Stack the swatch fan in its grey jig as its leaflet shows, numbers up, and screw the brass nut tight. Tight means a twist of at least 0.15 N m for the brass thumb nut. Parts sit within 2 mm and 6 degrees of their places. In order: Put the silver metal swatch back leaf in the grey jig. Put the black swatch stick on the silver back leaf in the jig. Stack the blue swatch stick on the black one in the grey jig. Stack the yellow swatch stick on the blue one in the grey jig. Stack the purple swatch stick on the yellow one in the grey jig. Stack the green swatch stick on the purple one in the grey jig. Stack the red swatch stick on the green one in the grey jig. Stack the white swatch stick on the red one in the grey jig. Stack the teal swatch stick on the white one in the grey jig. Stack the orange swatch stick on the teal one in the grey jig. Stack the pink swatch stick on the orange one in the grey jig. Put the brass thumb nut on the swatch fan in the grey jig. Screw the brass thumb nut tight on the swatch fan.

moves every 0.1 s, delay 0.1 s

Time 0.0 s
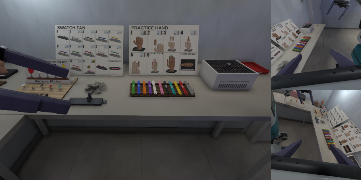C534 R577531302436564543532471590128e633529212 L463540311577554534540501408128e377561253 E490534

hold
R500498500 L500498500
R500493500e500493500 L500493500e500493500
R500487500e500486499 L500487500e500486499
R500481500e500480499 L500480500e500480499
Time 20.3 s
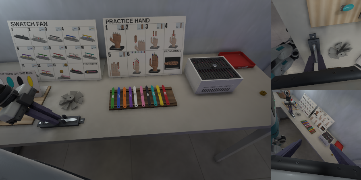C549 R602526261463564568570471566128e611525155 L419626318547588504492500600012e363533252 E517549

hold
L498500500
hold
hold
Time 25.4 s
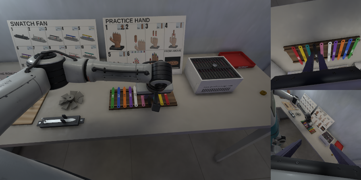C549 R602526261463564568570471566128e611525155 L515624350497590543400500492017e443558319 E517549

hold
L500496500
L500492500
L498490500500501500500
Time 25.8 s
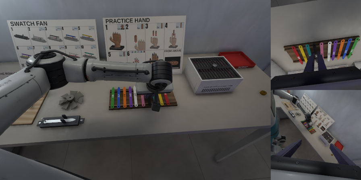C549 R602526261463564568570471566128e611525155 L516623349497590543400500492012e443558319 E517549

L494490500500503500500
L485488499500507500500
L476486498500511500500e465488501
L465486497500515500500e451486497
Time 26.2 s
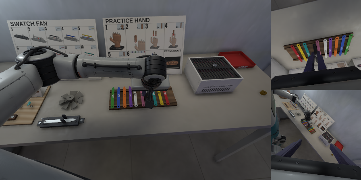C549 R602526261463564568570471566128e611525155 L511618349500590543400500500012e438556319 E517549

L456488495500519500500e438487490
L448489493500522500500e428487480
L443490491499525501500e422484469
L442491488499526501500e423482458
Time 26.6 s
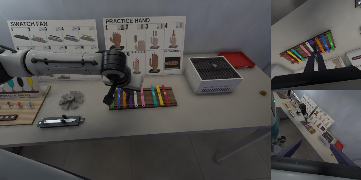C549 R602526261463563568570471566128e611525155 L491613347513590542405500530012e411551315 E517549

L441493485499527500500
L441495483500527500500
L441497482500527501500
L442498481500527501500
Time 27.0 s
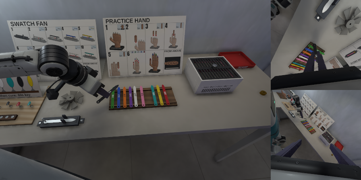C549 R602526261463563568570471566128e611525155 L465610340529590533424500565012e380543292 E517549

L443499479500526501500
L443500477500526501500
L444502474499527500500
L448505474499526500500
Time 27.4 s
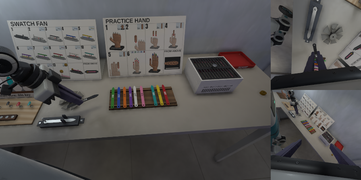C549 R602526261463563568570471566128e611525155 L440610330539590520455500589012e366535265 E517549

L453507475500524501500e495497469
L462509478500519501500e498499479
L472510483500515500500
L482511488500510501500
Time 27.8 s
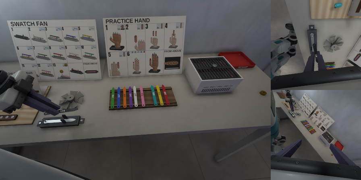C549 R602526261463564568570471566128e611525155 L422613320543590507485500599012e363532250 E517549

L490510494500505501500
L496507498
hold
hold
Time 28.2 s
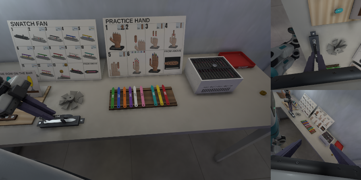C549 R602526261463564568570471566128e611525155 L418616318543590503492500600012e363532249 E517549

hold
L500502500
L501504500
L501505500
L500505500
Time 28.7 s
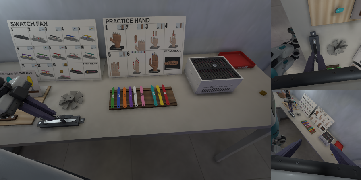C549 R602526261463564568570471566128e611525155 L418618318543590503492500600012e363532249 E517549

L500504500
L500504500
L500503500
hold
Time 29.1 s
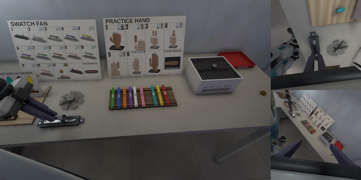C549 R602526261463564568570471566128e611525155 L418619318543590504492500600012e363532250 E517549

hold
L499500500500501500500
hold
L499500500
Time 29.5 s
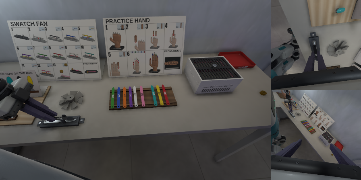C549 R602526261463564568570471566128e611525155 L418619318543590503493500600012e363532250 E517549

L500501500
L500502500
L500502500
hold
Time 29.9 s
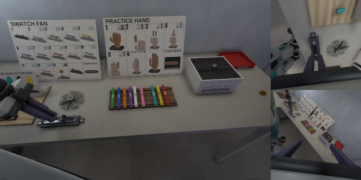C549 R602526261463564568570471566128e611525155 L418620318543590503493500600012e363532251 E517549

hold
L500507500
L500513500
L500512500
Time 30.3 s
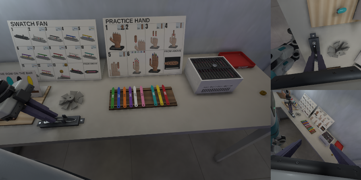C549 R602526261463564568570471566128e611525155 L417622318543590503493500600012e363532251 E517549

L500507500500500500514
L500503500500500500506
hold
hold
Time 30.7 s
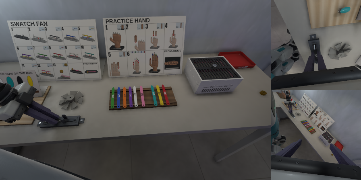C549 R602526261463564568570471566128e611525155 L418625318543590503493500600013e363532253 E517549

hold
hold
L500498500
L500494500
L500489500
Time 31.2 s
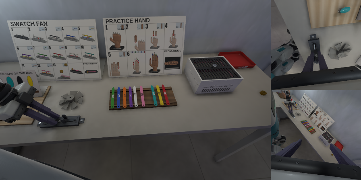C549 R602526261463564568570471566128e611525155 L418624318543590503493500600018e363532252 E517549

L500486501
L502485503500498500500
L509482510500493500500
L516480517500487500500
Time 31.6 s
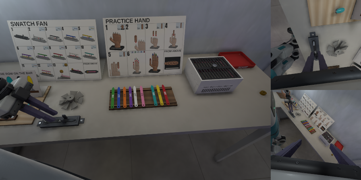C549 R602526261463564568570471566128e611525155 L418618319543590504490500600018e363531251 E517549

L525482525499479500500
L533486531499473500500
L538492532499470501500
L540496530500469501500
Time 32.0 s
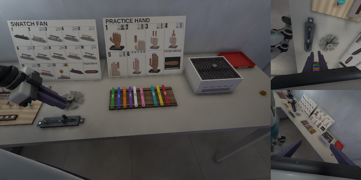C549 R602526261463564568570471566128e611525155 L430611330538591517458501591018e364532256 E517549

L541500526500469500500
L541502522499469500500
L542504520499468500500
L544506517500467500500e533517558
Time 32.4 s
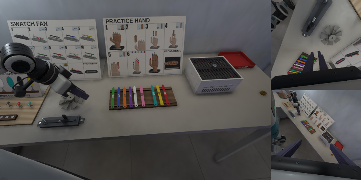C549 R602526261463564568570471566128e611525155 L448611341526592531422501563018e369538274 E517549

L546508513500467500500e542515560
L546510510500468500500
L544512506500470500500
L537513502500475500500
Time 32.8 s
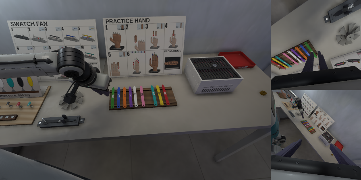C549 R602526261463564568570471566128e611525155 L468615346508592539402500519018e387545300 E517549

L529512500500481500500
L519512499500488500500
L511510499500493500500
L505505499
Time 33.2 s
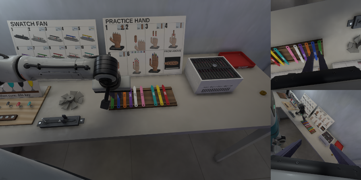C549 R602526261463564568570471566128e611525155 L479621347497592540400500494018e405552312 E517549

hold
hold
hold
L500501500
hold
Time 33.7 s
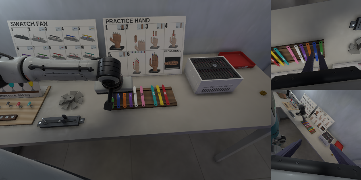C549 R602526261463564568570471566128e611525155 L480621346497592540400500493018e407553312 E517549

hold
hold
L500503501
L500507501
L500508501
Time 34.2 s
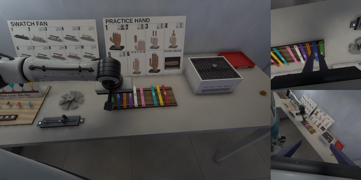C549 R602526261463564568570471566128e611525155 L480622347497592540400500493018e407554312 E517549

L501506500
L501504500
L500502500500500500491
hold
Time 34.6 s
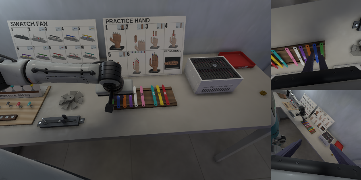C549 R602526261463564568570471566128e611525155 L480625347497592540400500493018e408555312 E517549

hold
hold
hold
L500496500
L500492500
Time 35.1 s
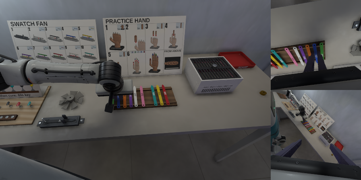C549 R602526261463564568570471566128e611525155 L480625347497592539400500493012e408555312 E517549

L498489500500501500500
L495488499500504500500
L486485497500509500500
L477484496500515500500
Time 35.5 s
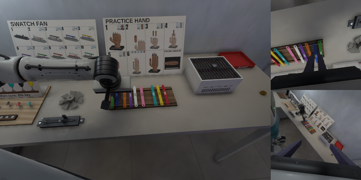C549 R602526261463564568570471566128e611525155 L478620346499592540400500497012e406553312 E517549

L468484493500522500500
L461486490500527500500
L455488486500531500500
L452490483499534500500
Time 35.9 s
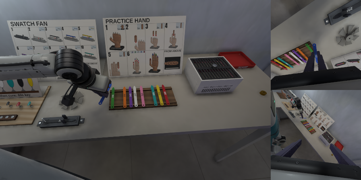C549 R602526261463564568570471566128e611525155 L463613343513592538405500532012e386546299 E517549

L453493481499534500500
L455495481500532500500
L457497479500531500500
L458499477500532501500
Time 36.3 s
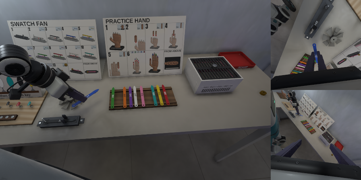C549 R602526261463563568570471566128e611525155 L443610335529592527432500573012e368537271 E517549

L459501476500532501500e491493462
L461503475500530500500
L465506476500527500500
L471511478500523501500
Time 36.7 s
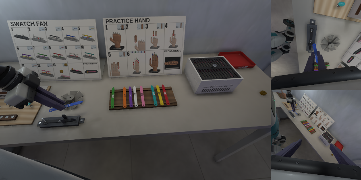C549 R602526261463564568570471566128e611525155 L426611324538592512470500595012e364533254 E517549

L479513484500517501500
L488513490499510500500
L494509495499505500500
L498505498500502501500
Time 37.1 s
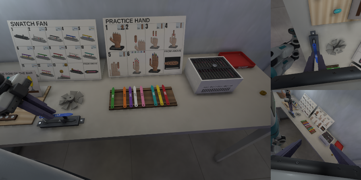C549 R602526261463564568570471566128e611525155 L418616318540591503492500600012e363531250 E517549

hold
L500500500
hold
L499501501
L500503501
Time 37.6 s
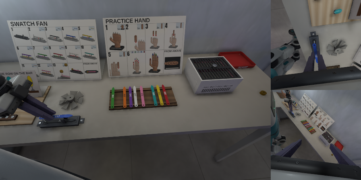C549 R602526261463564568570471566128e611525155 L417616318540592503492500600012e363531250 E517549

L500505500
L500505500
L500504500
L500504500
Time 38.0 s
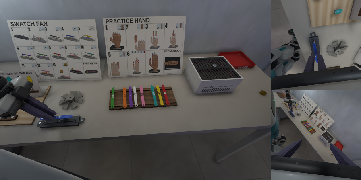C549 R602526261463564568570471566128e611525155 L417618318540592503492500600012e363532251 E517549

L500504500
hold
hold
hold
L500507500
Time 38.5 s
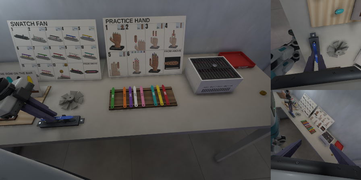C549 R602526261463564568570471566128e611525155 L417620318539592503493500600012e363532251 E517549

L500513500
L500512500
L500507500500500500505
hold
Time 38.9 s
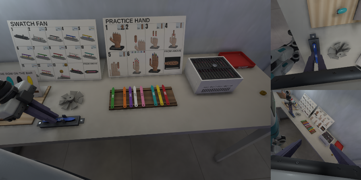C549 R602526261463564568570471566128e611525155 L417624318540592503492500600012e363532253 E517549

hold
L500500500
L500499500
L500494500
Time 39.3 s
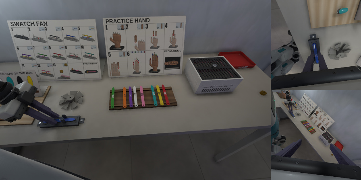C549 R602526261463564568570471566128e611525155 L417624318540592503493500600017e363532253 E517549

L500489500
L501487500
L504487502500498500500
L512485507500495499500
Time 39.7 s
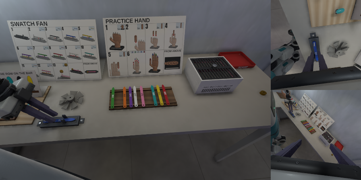C549 R602526261463564568570471566128e611525155 L418620318539592503492500600017e363532252 E517549

L521483512500492499500
L532484517501487500500
L541487521501483500500
L550490525501479499500
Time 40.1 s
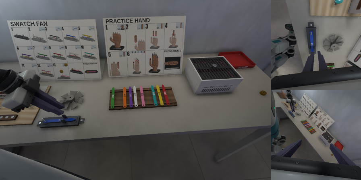C549 R602526261463564568570471566128e611525155 L429613324539592510477499597017e364532254 E517549

L556493526500477499500
L559496525500476499500
L559498524501475499500
L559500522501475499500e532515560
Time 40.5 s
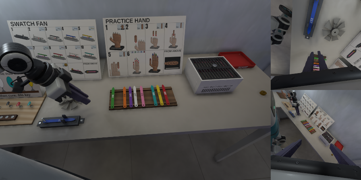C549 R602526261463564568570471566128e611525155 L453610335534591523446499584017e368537273 E517549

L559501520501475499500e541514561
L559502519501475499500e553516560
L560504516501475498500e562516555
L561505514501475498500e569515548
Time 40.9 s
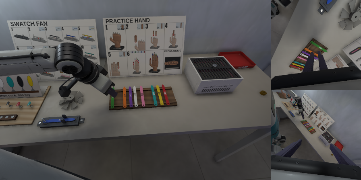C549 R602526261463564568570471566128e611525155 L479611344523591535419499558017e387544300 E517549

L560506512501475499500e575515540
L560508510501476499500e579514530
L560509508502477499500e580513520
L556509505501479499500e575511510
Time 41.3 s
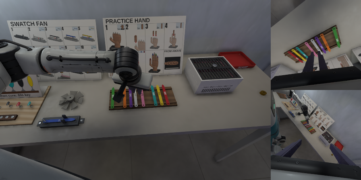C549 R602526261463564568570471566128e611525155 L505614349510590542403499525017e419551317 E517549

L549510503501481499500e567510502
L540510502501484499500e554507497
L531511501500488499500
L520509501500493499500
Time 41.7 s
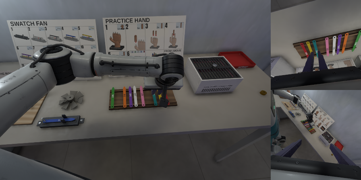C549 R602526261463564568570471566128e611525155 L525618350498590544400499498017e449554319 E517549

L511508500501496499500
L505505500
hold
hold
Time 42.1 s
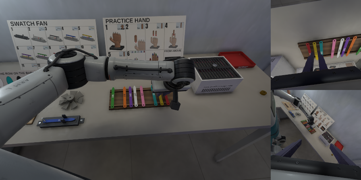C549 R602526261463564568570471566128e611525155 L530621350496589545400500492017e457556317 E517549

hold
hold
L500504500
L500508501
L500508501
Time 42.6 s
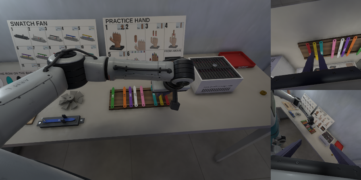C549 R602526261463564568570471566128e611525155 L530621350497589545400500492017e457557317 E517549

L500506500
L500504499
L500502500500500500492
hold
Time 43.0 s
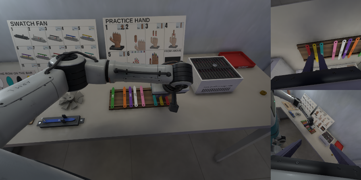C549 R602526261463564568570471566128e611525155 L530624350497589545400500492017e457558317 E517549

L500500500
hold
hold
hold
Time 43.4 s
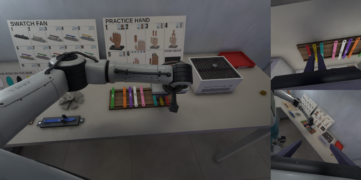C549 R602526261463564568570471566128e611525155 L530624350497589545400500492012e457558317 E517549

hold
L500496500
L499492500
L497489500500502500500
L492489500500503500500
